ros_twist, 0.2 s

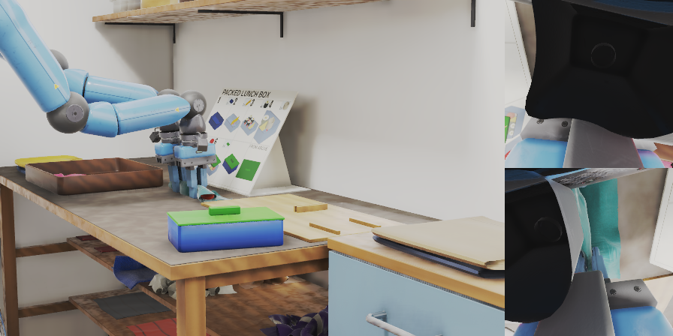R 601 -231 14, 6 -1 -100, 99 -10 6, 15. L 611 -117 14, 12 -2 -99, -99 10 -12, 12. Base. Camera -421 -2020 344, 55 83 -13, 83 -55 -1

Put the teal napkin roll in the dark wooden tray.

right_twist: {linear: {x: 0.000, y: 0.000, z: 0.011}, angular: {x: 0.00, y: 0.00, z: 0.00}}
right_gripper: {position: 0.011}
left_twist: {linear: {x: 0.003, y: 0.003, z: 0.015}, angular: {x: 0.00, y: 0.00, z: 0.00}}
left_gripper: {position: 0.009}
cmd_vel: {linear: {x: 0.000, y: 0.000}, angular: {z: 0.00}}
